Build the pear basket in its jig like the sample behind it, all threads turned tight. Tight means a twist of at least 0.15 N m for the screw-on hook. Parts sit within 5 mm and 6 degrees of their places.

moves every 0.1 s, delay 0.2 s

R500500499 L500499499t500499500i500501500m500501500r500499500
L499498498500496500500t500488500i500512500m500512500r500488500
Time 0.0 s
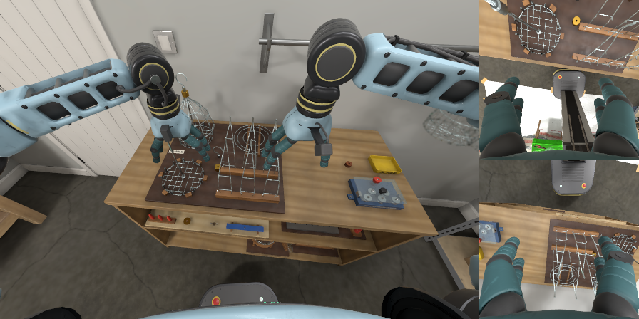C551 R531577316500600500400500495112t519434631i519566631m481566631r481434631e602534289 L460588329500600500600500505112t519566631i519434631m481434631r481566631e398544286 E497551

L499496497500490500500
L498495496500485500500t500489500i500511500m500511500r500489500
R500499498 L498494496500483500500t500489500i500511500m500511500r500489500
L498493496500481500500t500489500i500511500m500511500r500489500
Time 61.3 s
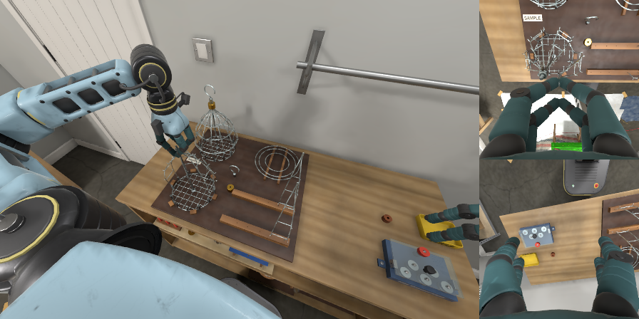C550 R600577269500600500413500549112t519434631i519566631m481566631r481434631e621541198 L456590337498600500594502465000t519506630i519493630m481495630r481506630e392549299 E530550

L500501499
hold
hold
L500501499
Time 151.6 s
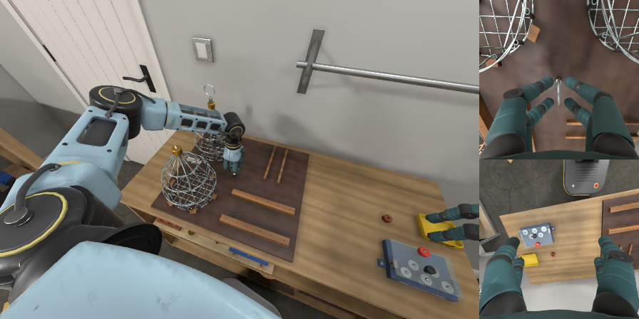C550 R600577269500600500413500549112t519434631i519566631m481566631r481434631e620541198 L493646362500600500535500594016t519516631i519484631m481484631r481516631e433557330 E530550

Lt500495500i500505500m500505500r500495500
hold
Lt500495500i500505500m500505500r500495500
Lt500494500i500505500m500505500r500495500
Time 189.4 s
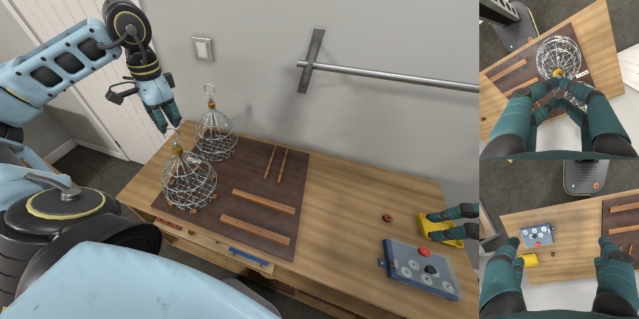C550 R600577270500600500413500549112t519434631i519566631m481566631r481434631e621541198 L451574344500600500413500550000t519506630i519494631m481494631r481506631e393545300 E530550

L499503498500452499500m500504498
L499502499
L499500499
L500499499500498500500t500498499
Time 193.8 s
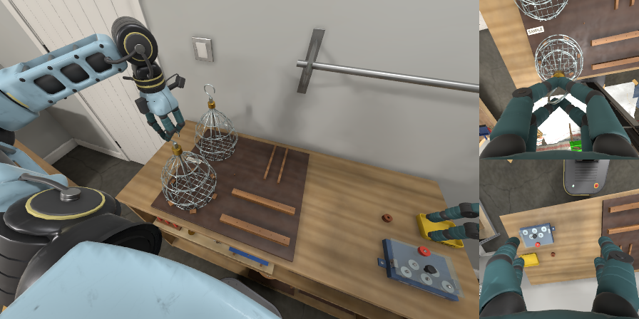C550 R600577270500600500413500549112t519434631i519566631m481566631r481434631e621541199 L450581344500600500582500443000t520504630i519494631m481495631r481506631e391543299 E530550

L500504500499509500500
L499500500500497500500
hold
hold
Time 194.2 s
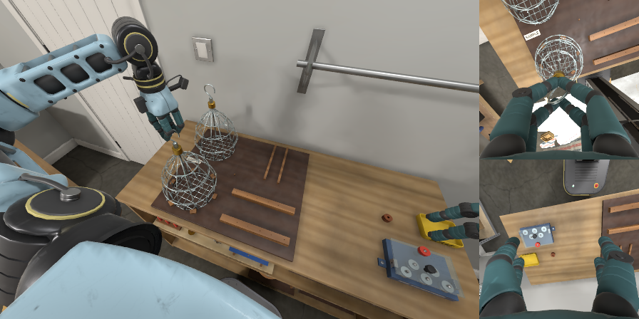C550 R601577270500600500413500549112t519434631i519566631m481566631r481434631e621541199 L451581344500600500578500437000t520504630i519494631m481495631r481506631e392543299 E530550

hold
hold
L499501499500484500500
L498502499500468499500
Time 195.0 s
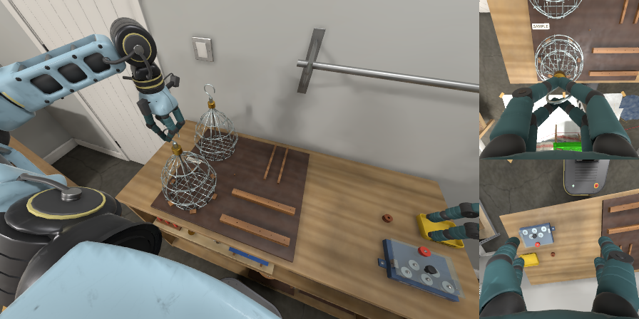C550 R600577270500600500413500549112t519434631i519566631m481566631r481434631e621541198 L450581344500600500598500478000t519505630i519494631m481495631r481506631e391542297 E530550

L500498499500451500500
L500498498500453500500
L500499498500463500500
L499499498500474500500t500498500i500506498m500505498r500495498
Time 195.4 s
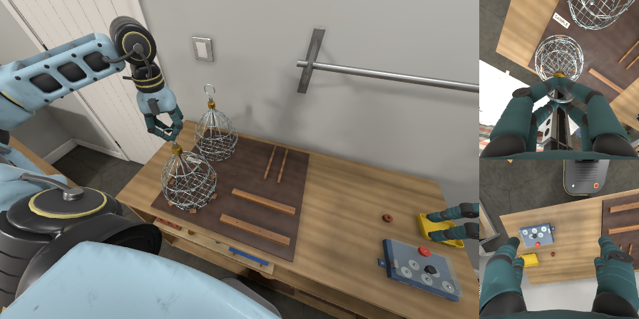C550 R600577270500600500413500549112t519434631i519566631m481566631r481434631e621541198 L450581344500600500592500540000t519505630i519494631m481495631r481506631e391542297 E530550

L499500499500484500500i500505498m500504498
L499500499500489500500t500499499m500504498r500496498
L500500499500492500500
L500500499500493500500
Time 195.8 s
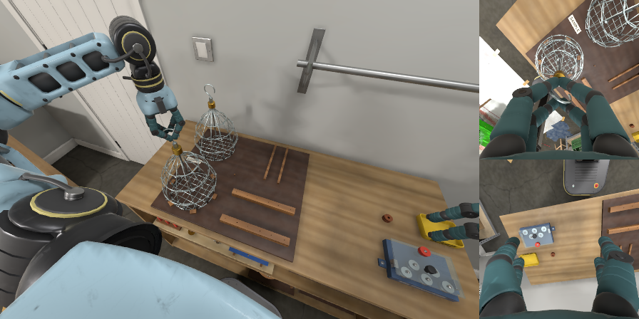C550 R600577270500600500413500549112t519434631i519566631m481566631r481434631e621541198 L450581344500600500582500558000t519506631i519494631m481494631r481506631e391541297 E530550

L500500499500495500500i500504498m500504498
hold
hold
Lr500497498
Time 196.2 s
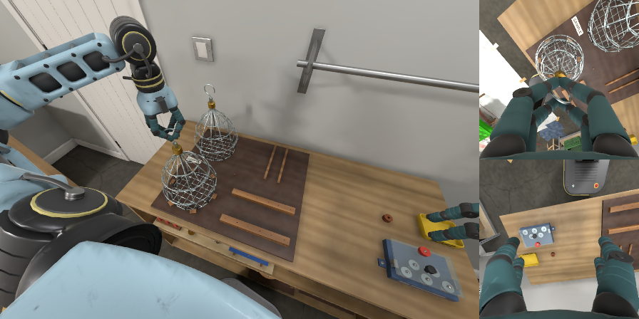C550 R600577270500600500413500549112t519434631i519566631m481566631r481434631e621541198 L450581344500600500579500562000t519507631i519494631m481493631r481506631e391541297 E530550

hold
hold
L499498499500514500500t500498499m500504498
L499495499500526500500i500503498
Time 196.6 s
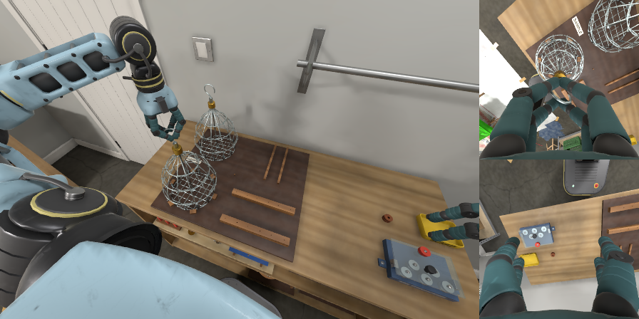C550 R600577270500600500413500549112t519434631i519566631m481566631r481434631e621541198 L450581344500600500579500561000t519507631i519494631m481493631r481506630e391541297 E530550

L500490499500525500500
L499483498m500503498
L493473493501505500500
L485465487t500499499
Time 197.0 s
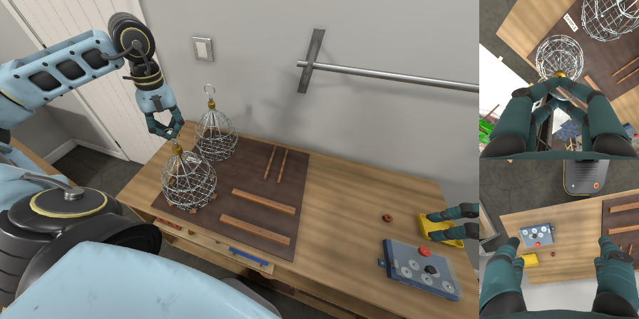C550 R600577270500600500413500549112t519434631i519566631m481566631r481434631e621541198 L450578344500600500591500541000t519507630i519494631m481494631r481507631e392542298 E530550

L471467476t500505501i500497500m500497500r500503500e487477465
L459474467t500516501i500485501m500485501r500515501e484463440
L454482462t500522501i500477501m500478501r500523501e485464427
L455486463m500480500e491474431
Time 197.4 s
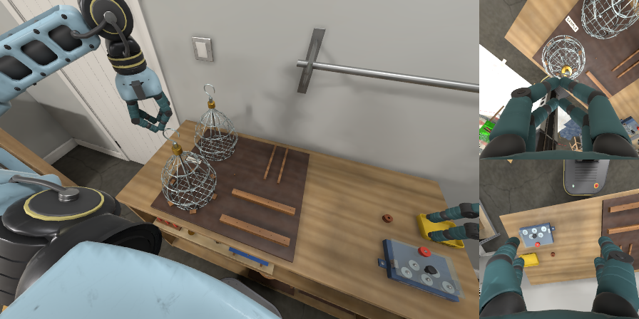C550 R600577269500600500413500549112t519434631i519566631m481566631r481434631e621541198 L442568337500600501592500540005t519512631i519491631m481490631r481509631e388536288 E530550

L465489471m500487500e497483447
L475493480m500495500e502485461
Lr500502500e503488478
L494499495499500501500t500499500i500500499
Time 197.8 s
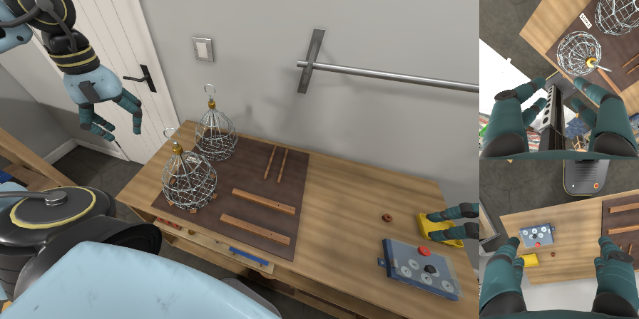C550 R601577270500600500413500549112t519434631i519566631m481566631r481434631e621541199 L430564328501600501592499540042t519529631i519471632m481471631r481529631e386528268 E530550

Lr500499500
hold
Li500501500m500501500
hold
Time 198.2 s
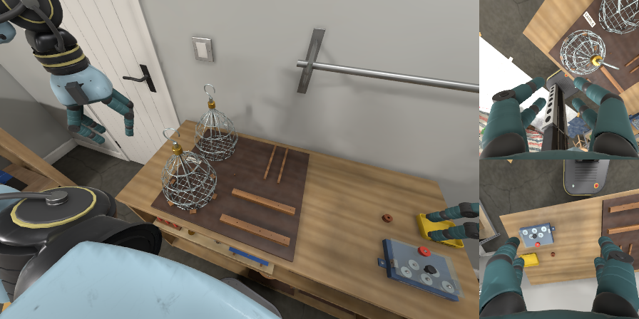C550 R601577270500600500413500549112t519434631i519566631m481566631r481434631e621541199 L428564326500600500592500540041t519529631i519471631m481471631r481529631e386526265 E530550

hold
hold
hold
hold
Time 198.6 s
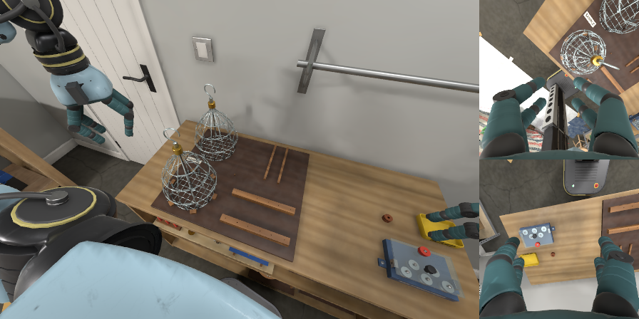C550 R601577270500600500413500549112t519434631i519566631m481566631r481434631e621541199 L428564326500600500592500540040t519529631i519472631m481472631r481529631e386526265 E530550

hold
hold
hold
hold
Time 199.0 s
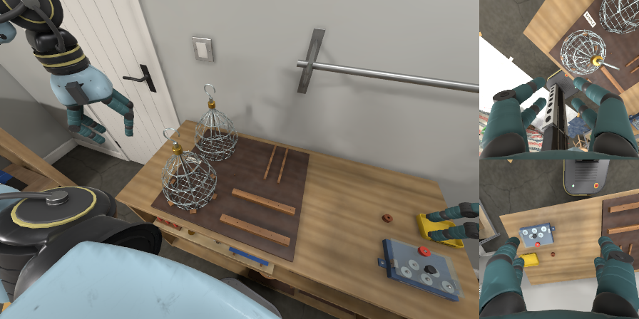C550 R601577270500600500413500549112t519434631i519566631m481566631r481434631e621541199 L428564326500600500592500540040t519529631i519472631m481472631r481529631e386526265 E530550

done
